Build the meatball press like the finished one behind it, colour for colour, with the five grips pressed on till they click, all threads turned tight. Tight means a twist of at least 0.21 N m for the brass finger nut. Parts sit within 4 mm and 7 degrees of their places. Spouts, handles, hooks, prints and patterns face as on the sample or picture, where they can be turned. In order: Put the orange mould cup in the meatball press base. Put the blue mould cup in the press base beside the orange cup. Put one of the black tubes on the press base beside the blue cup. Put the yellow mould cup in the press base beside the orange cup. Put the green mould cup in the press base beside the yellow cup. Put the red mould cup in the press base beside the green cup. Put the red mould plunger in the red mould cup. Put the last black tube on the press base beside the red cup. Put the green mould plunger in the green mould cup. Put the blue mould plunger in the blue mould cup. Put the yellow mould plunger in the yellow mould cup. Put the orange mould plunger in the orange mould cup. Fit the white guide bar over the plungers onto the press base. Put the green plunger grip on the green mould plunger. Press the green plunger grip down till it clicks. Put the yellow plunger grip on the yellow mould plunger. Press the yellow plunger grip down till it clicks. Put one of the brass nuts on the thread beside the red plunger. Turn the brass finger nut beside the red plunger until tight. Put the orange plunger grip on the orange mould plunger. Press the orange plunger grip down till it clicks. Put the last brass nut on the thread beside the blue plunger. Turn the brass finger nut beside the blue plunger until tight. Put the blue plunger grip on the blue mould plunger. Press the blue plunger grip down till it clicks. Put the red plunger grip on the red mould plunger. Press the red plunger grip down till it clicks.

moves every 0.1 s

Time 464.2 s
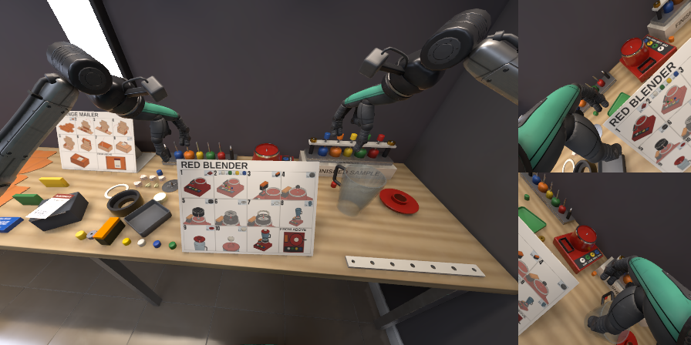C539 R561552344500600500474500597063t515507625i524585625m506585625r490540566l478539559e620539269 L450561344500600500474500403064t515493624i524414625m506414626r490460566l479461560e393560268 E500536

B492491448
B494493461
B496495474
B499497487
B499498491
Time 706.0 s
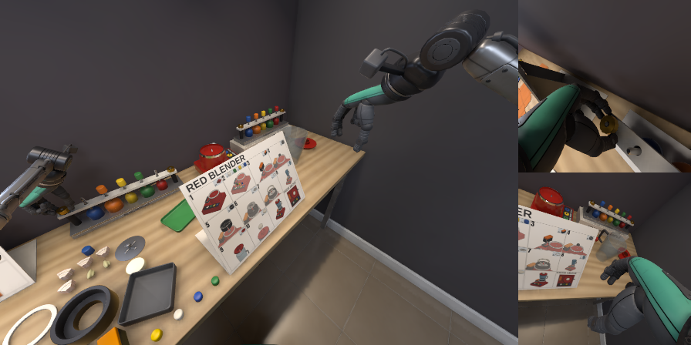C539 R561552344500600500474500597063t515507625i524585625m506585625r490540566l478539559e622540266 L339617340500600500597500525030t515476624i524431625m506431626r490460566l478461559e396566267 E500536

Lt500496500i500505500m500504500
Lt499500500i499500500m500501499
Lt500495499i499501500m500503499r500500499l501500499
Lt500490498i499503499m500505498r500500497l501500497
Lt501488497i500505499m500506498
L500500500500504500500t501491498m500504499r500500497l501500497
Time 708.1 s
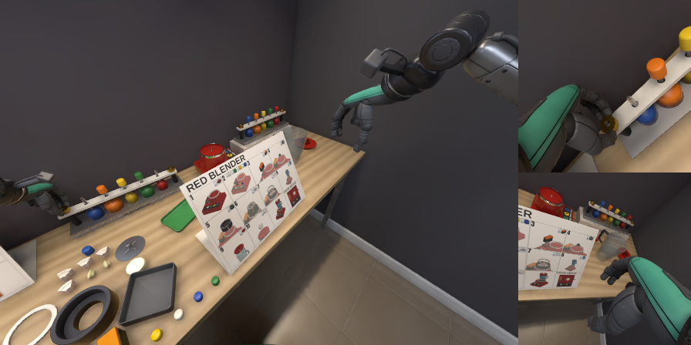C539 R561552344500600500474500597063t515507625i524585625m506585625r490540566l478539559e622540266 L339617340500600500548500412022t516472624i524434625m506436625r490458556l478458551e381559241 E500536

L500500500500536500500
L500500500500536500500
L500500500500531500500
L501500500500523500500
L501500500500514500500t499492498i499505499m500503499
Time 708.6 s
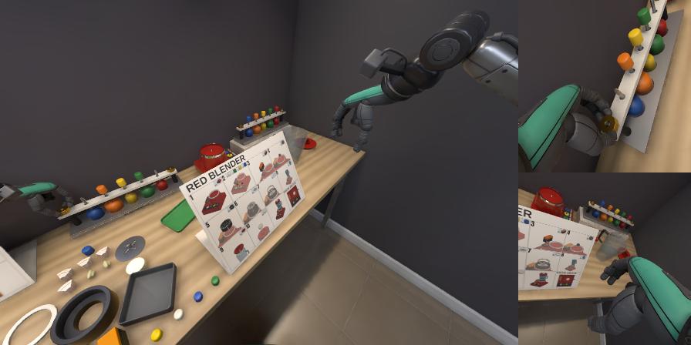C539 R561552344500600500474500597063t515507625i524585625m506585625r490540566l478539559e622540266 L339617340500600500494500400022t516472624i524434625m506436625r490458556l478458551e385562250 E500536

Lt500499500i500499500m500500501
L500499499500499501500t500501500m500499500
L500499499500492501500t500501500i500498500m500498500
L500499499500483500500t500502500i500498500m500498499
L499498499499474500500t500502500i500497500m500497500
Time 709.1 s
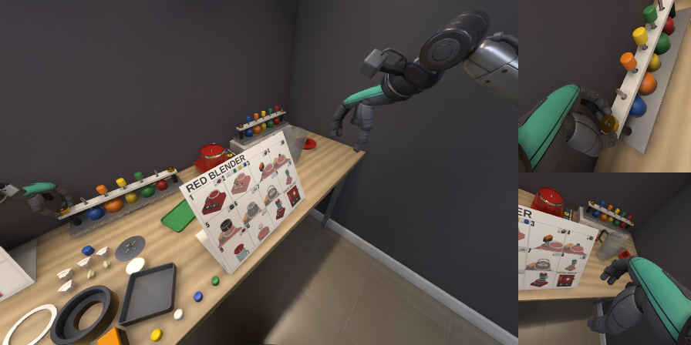C539 R561552344500600500474500597063t515507625i524585625m506585625r490540566l478539559e622540266 L339617340500600500507500400028t516475624i524431625m506433625r490458556l478458551e384562248 E500536

L500498500500467500500t500505500i500496500m500494500r500500503l500500502
L501498501500464500500t499503500r500501504l500501503
L502499500501465499500m501497500r501503504l501503504
L500499501501468499500r500501505l501502505e497492498
L500500500500470500500r500500504l500500503
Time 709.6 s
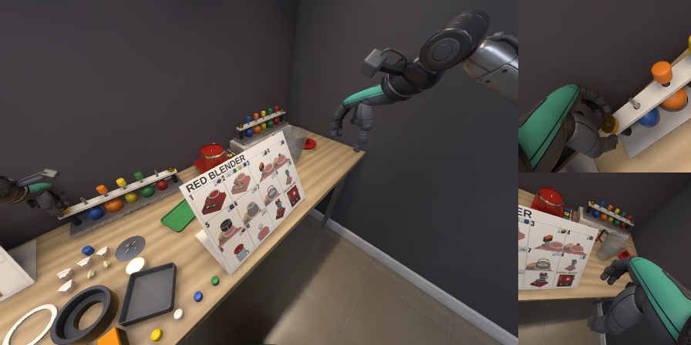C539 R561552344500600500474500597063t515507625i524585625m506585625r490540566l478539559e622540266 L339617340500600500559500420036t515479624i524428625m506428625r490460562l479461557e381558241 E500536

L499498500500471500500r500499503l500499503
L501499500500472500500r500500502l500500502
L500500500500472499500r500500502
L501500501500472499500
L500500500500471500500l501500501
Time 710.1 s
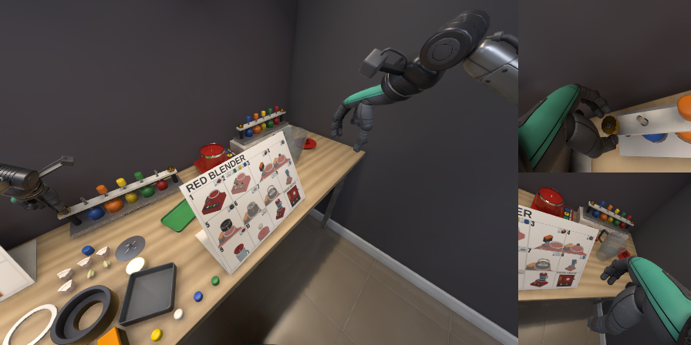C539 R561552344500600500474500597063t515507625i524585625m506585625r490540566l478539559e622540266 L339616340500600500590500457036t515479624i524428625m506428625r490460566l478461559e383561246 E500536

L500500500500470500500
L500500500499470500500
L501500500499470500500
L501501500499469500500
L501502500500472500500
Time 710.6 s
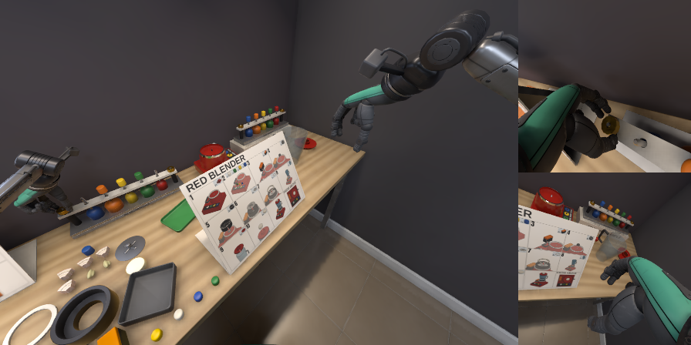C539 R561552344500600500474500597063t515507625i524585625m506585625r490540566l478539559e622540266 L339617340500600500600500508036t515479624i524428625m506428625r490460566l479461560e391566259 E500536

L501502500500478500500
L501502500500486500500
L500501499499493500500
hold
hold
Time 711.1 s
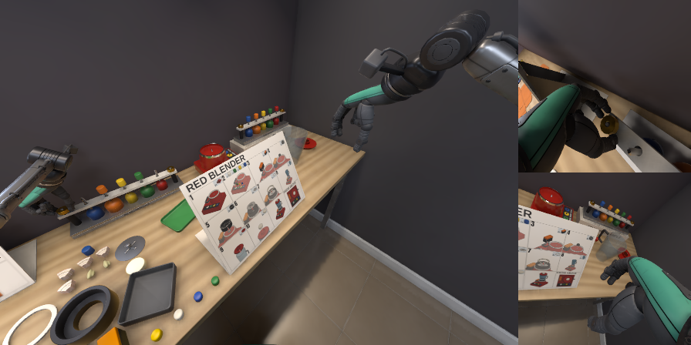C539 R561552344500600500474500597063t515507625i524585625m506585625r490540566l478539559e622540266 L339617340500600500597500525036t515479624i524428625m506428625r490460566l479461560e396565267 E500536

hold
Lt500498500i500503500m500503500
Lt500495500i500505500m500505500
Li500505500m500505500
Lt500496500i500505500m500505500
Lt500498500i499501500m500501500
Lt500493498i499502499m500502498r500500498l500500498
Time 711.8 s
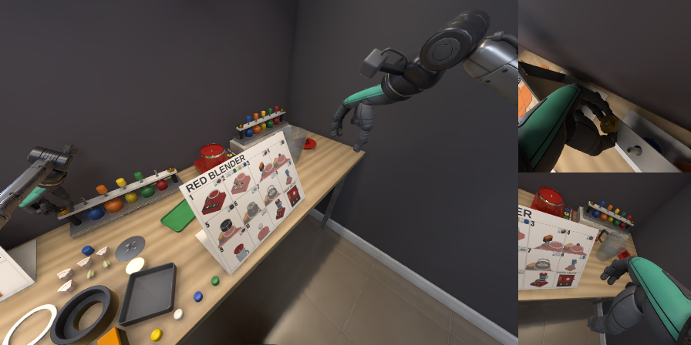C539 R561552344500600500474500597063t515507625i524585625m506585625r490540566l478539559e622540266 L339617340500600499597500525026t515475625i524434626m506434625r490460566l479461560e396565267 E500536

L500500500t501487496i499505498m500505497r500500497
Lt501484496i499507498m499506498r500500497l501500497
L500499500500501500500r500500497
L499499500501506500500t501484496i499508498m500507498r500500497l501499498
L499499500501513500500r500500497l500500498
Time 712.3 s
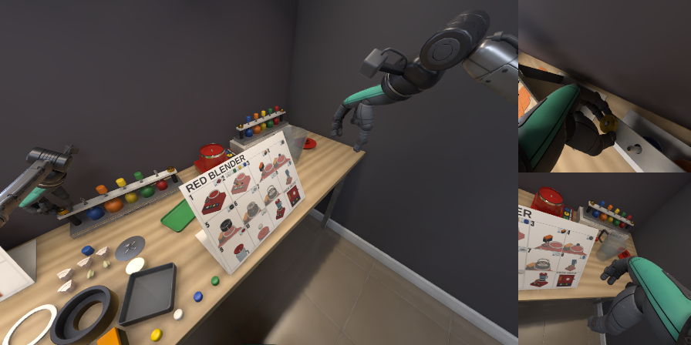C539 R561552344500600500474500597063t515507625i524585625m506585625r490540566l478539559e622540266 L339617340500600500598500520023t515473624i523435625m506435625r490460561l479460556e395566266 E500536

L499498500501521500500r500500497l500500498
L499498500500528500500
L499498500500531500500i499507498r500499497l500499498
L499498500501532500500
L499498500501531500500e483487471
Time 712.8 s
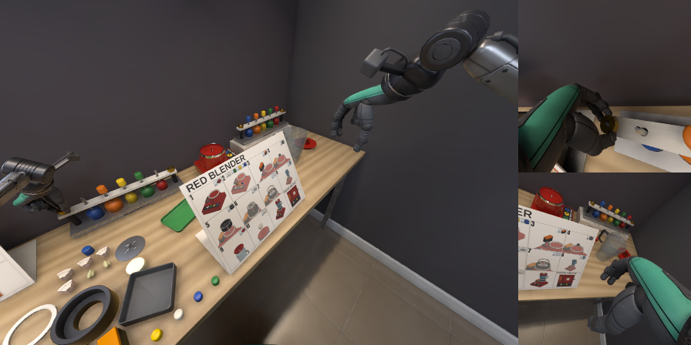C539 R561552344500600500474500597063t515507625i524585625m506585625r490540566l478539559e622540266 L339617340500600500598500478023t515473624i523435625m506436624r490459558l479460553e387565252 E500536

L499498500501531501500r500499499l500499498
L499498500501530501500
L500498501501529500500
L500498501500528500500r499499499
L500498501500528500500
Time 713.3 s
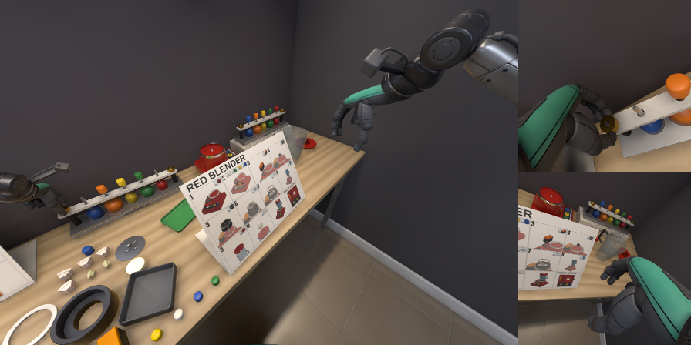C539 R561552344500600500474500597063t515507625i524585625m506585625r490540566l478539559e622540266 L339617340500600500575500433023t515473624i523435625m506436624r490458556l478459551e382559242 E500536

L500498500501528500500
L500498500501529500500t500486496i499506498m499505498
L500498500501532500500t500488497i500505499m499504499
L500499500500535500500t500489497m500503499
L500499500500536500500
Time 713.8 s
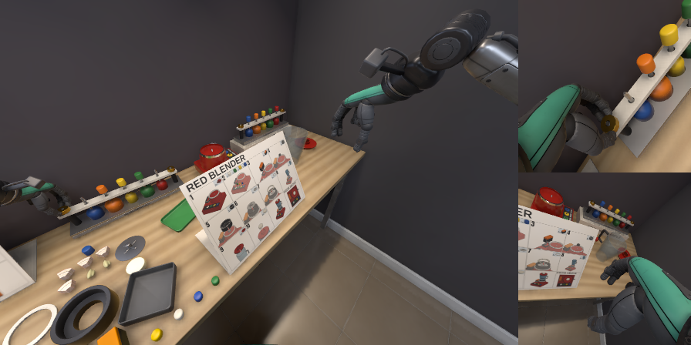C539 R561552344500600500474500597063t515507625i524585625m506585625r490540566l478539559e622540266 L339617340500600500525500403023t515473624i524434625m506436625r490458556l478459551e382559242 E500536

L501500500500534501500t500488497i499507498m500504498r500499500
L501500501501527501500t500487497m500505498
L501500500500519500500t500489497i499506498m500504498
L501500500500510500500t500496499i500502500m500501500r500501500
L501500500500502500500t500501500i500499500m500499500
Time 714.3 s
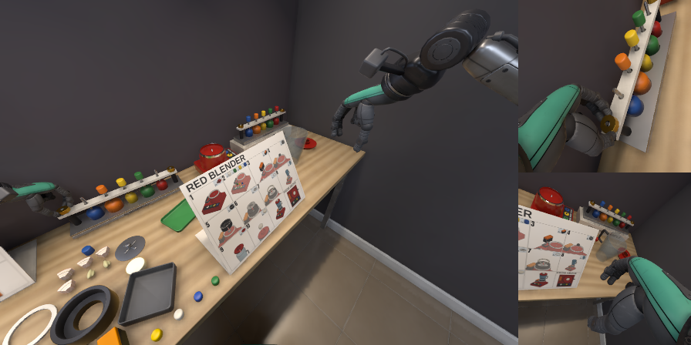C539 R561552344500600500474500597063t515507625i524585625m506585625r490540566l478539559e622540266 L339617340500600500491501400024t514473624i524434625m506436625r490457556l478459551e386562252 E500536

L501499500500495501500i500498500m500498500
L500499499499488500500t501501500i500497500m500497500
L500498499499478500500t501502500i500497500m500497500
L500498500500470500500t501504500i500495500m500495500r500500501l500501501
L501498500500466500500t501504500m500495500r500502503l501503503
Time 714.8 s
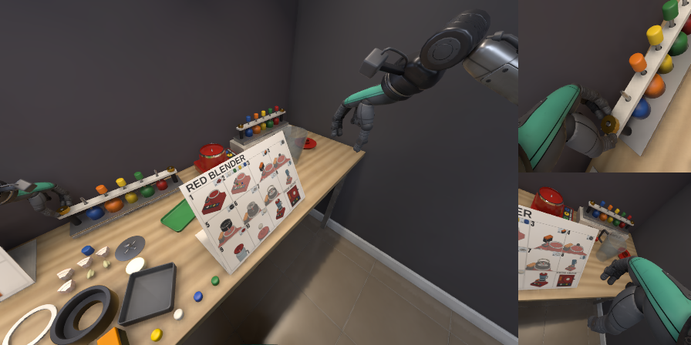C539 R561552344500600500474500597063t515507625i524585625m506585625r490540566l478539559e622540266 L339617340500600500524500403033t515477624i524429625m506430625r490458557l478459551e383560244 E500536

L501498500501465500500t500502500r500501506l501502505
L500499500500467500500r500501504
L500500501500469500500l500500502
L500500501500471499500r500500502l500499503
L500500500500472499500
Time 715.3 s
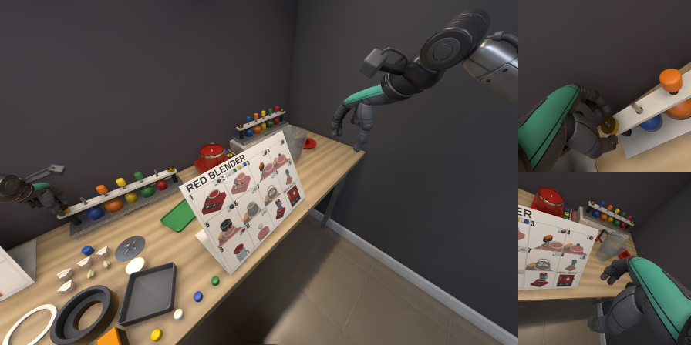C539 R561552344500600500474500597063t515507625i524585625m506585625r490540566l478539559e622540266 L339617340500600500570500429036t515479624i524427625m506428625r490459563l478461557e381558241 E500536

L499499500500472500500r500500502
L501500500500472500500r500500502l500500501
L501500500500471500500r500500502
L500500500500471500500r500500502
L500500500500470500500l501501501
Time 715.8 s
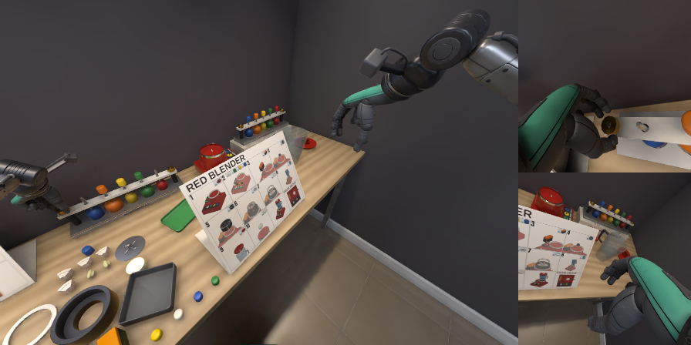C539 R561552344500600500474500597063t515507625i524585625m506585625r490540566l478539559e622540266 L339616340500600501595500470036t515479624i524427625m506428625r490460566l478460559e385563249 E500536

L500500500500469500500
L501501500499469499500
L501501500499470499500
L501501500499475500500
L501502500500481501500
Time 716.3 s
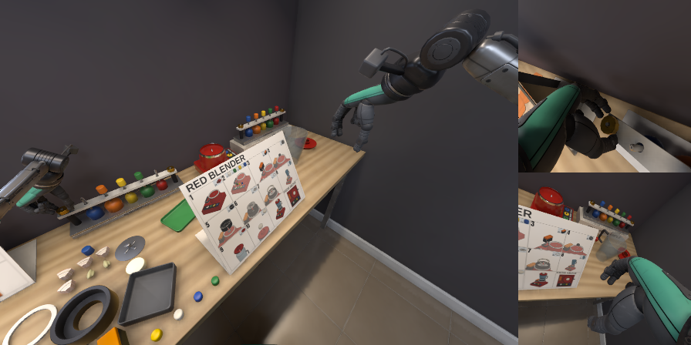C539 R561552344500600500474500597063t515507625i524585625m506585625r490540566l478539559e622540266 L339617340500600500598500519036t515479624i524427625m506428625r490460566l479461560e393566263 E500536

L500501500500489500500
hold
hold
hold
L501500500t500498500i500502500m500502500
Lt500496500i500504500m500504500
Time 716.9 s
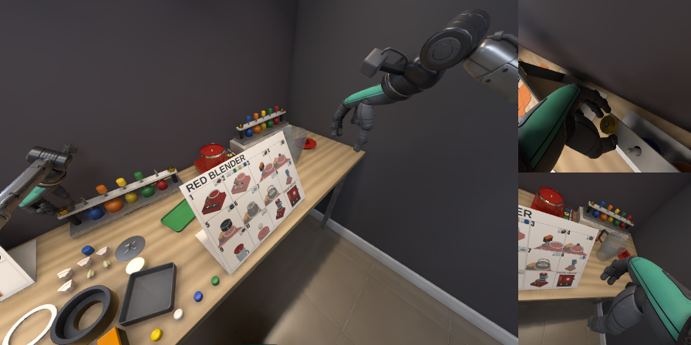C539 R561552344500600500474500597063t515507625i524585625m506585625r490540566l478539559e622540266 L339617340500600500597500525035t515478624i524428625m506428625r490460566l479461560e396565267 E500536

Lt500496500i500504500
Lt500496500i500504500m500504500
Lt500497500i500504500m500504500
Lt500497500i500504500m500504500
Lt500499500i499500500m501500500
Lt500492498i499503499m500502499r500500498l500499499
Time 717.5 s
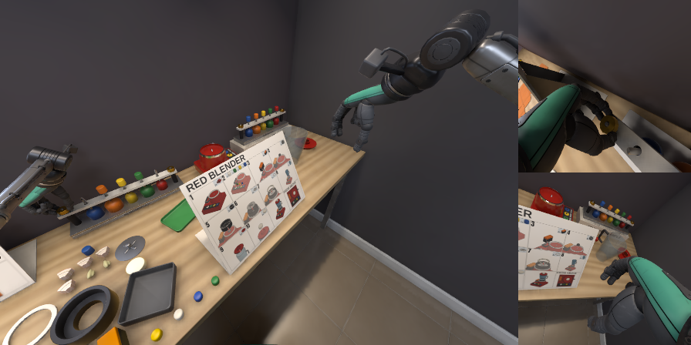C539 R561552344500600500474500597063t515507625i524585625m506585625r490540566l478539559e622540266 L339617340500600500597500525025t515474624i524434625m506433625r490460566l479461560e396565267 E500536

Lt501486496i499506498m500505498r500500497l500500497
Lt501484495i499507498m499507497l501500497
L500500499500501500500i499508498m500508497r500500497l501500497
L499499499500506500500t501485496r500500497e494498492
L499499499500513500500l500500498
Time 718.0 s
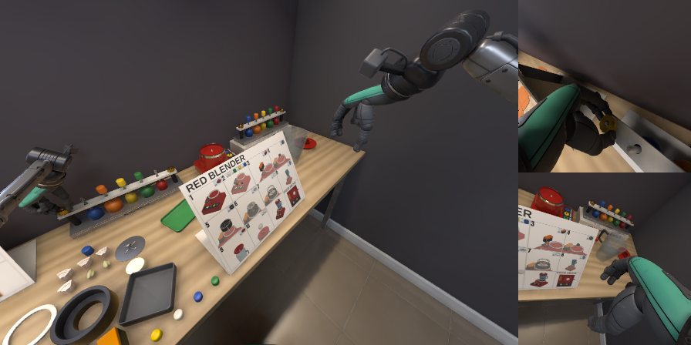C539 R561552344500600500474500597063t515507625i524585625m506585625r490540566l478539559e622540266 L339617340500600500597500522022t515472624i524435625m506434624r490460562l479461556e395565265 E500536

L499499499500522501500r500500497l500500498
L499499499500528501500
L499499499500531500500r500499497l500499498
L499498500500531500500
L499498500501531500500
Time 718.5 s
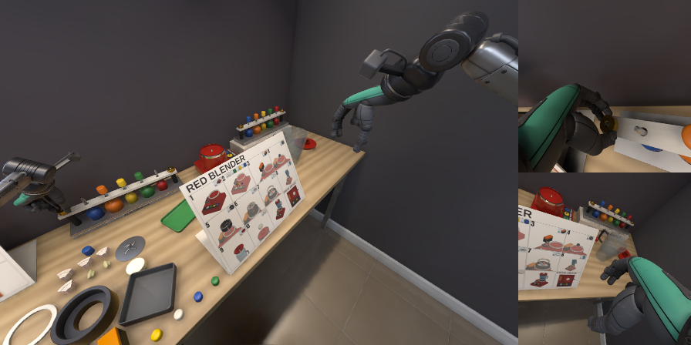C539 R561553344500600500474500597063t515507625i524585625m506585625r490540566l478539559e622540266 L339618340500600499598500478022t516472624i524435625m506434624r490459558l479460553e387565252 E500536

L499498500501530500500r500499498l500499499
L499498500501530500500
L499498500500529500500e490485483
L499498500500528500500t499484496r499498499l500499499
L499498500501528500500
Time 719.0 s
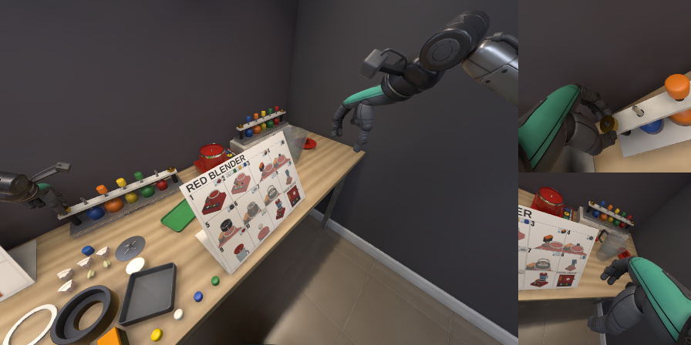C539 R561552344500600500474500597063t515507625i524585625m506585625r490540566l478539559e622540266 L339618340500600499572499430022t516472624i524435625m506434624r490457556l478458551e382559243 E500536

L499498500501528500500
L499498500501529501500
L499499500501532501500
L499499500501535500500
L499500500500536500500
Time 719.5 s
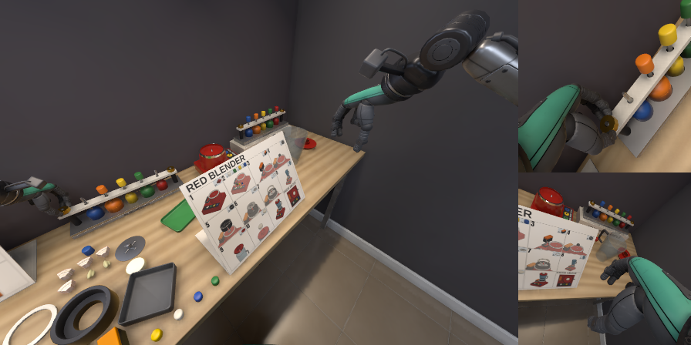C539 R561552344500600500474500597063t515507625i524585625m506585625r490540566l478539559e622540266 L339618340500600500531500405022t516472624i524435625m506434625r490457556l478458551e381558242 E500536

L499500500500534500500
L500500500501527500500
L500500500501519500500t499489497i499505499m499505499
Lt500496499i500502499m500502499
Lt500501500i500499500m500499500
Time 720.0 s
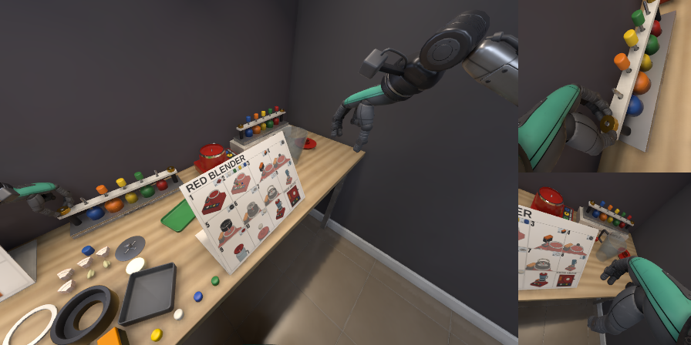C539 R561552344500600500474500597063t515507625i524585625m506585625r490540566l478539559e622540266 L339618340499600500491500400024t516473624i524434625m506434625r490457556l478458551e385561251 E500536

L500500500500495500500t500501500i500499500
L500499500500488500500t499502500i500498500m500498500
L499498500500478500500t500502500i500498500m500498500
L499498500500470499500t500505500i500495500m500495500r500501501l500501501
L501498500500466499500t500504500m500497500r500501502
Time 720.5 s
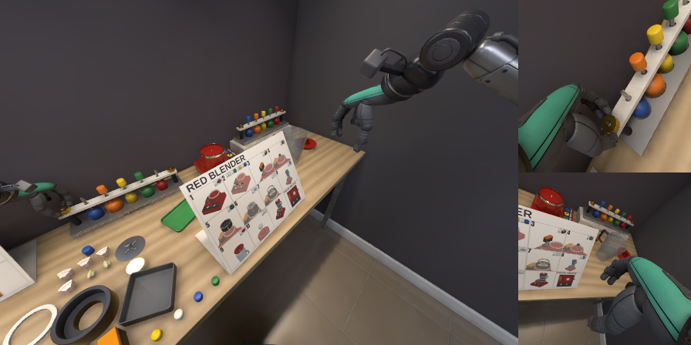C539 R561552344500600500474500597063t515507625i524585625m506585625r490540566l478539559e622540266 L339617340500600500524500403033t516477624i524430625m506429625r490457556l478459551e382560244 E500536

L501498500500465499500t499503500m500498500r500502506l501502505
L501498500500466500500m500499500r500501504l501501503
L500499501500469500500r500501506l501501505
L500500501500471500500r500501505l501501504
L500500500501472499500l501501504
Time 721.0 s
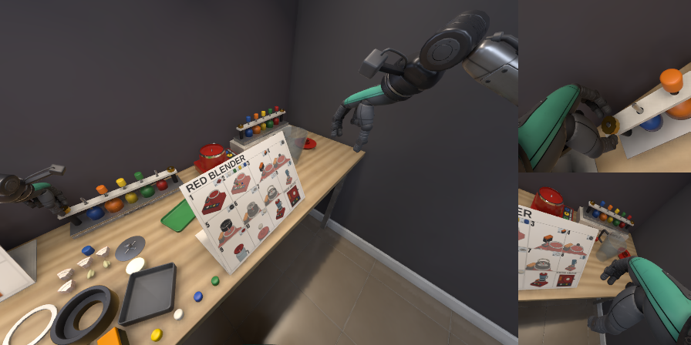C539 R561552344500600500474500597063t515507625i524585625m506585625r490540566l478539559e622540266 L339617340500600500570500429036t515479624i524428625m506428625r490460564l479461558e381558242 E500536

L500500500500472500500l500500502
L500499500500472500500r500500501l500500501
L501500500500471500500
L501500500500471500500
L501501500500470499500
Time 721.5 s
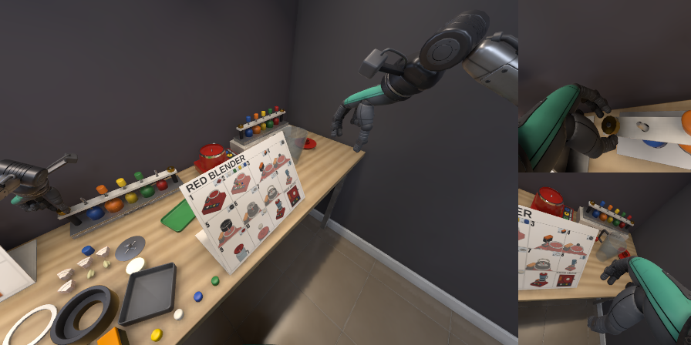C539 R561552344500600500474500597063t515507625i524585625m506585625r490540566l478539559e622540266 L339617340500600500596501470036t515479624i524428625m506428625r490460566l479461560e385563248 E500536

L500500500499469499500
L500501500499469500500
L501501500499470500500
L501502500500475500500
L501502500500481500500
